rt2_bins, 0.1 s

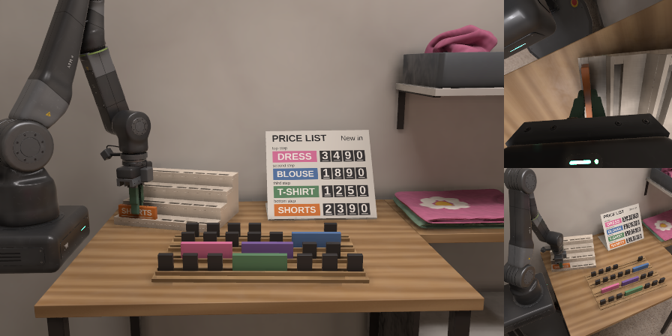R 295 136 847, 0 0 -100, 31 95 0, 11. Base. Camera 572 -1167 1225, 2 98 -20, 100 -3 -1

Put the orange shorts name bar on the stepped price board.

0 128 128 128 128 128 128 200 128 128 128
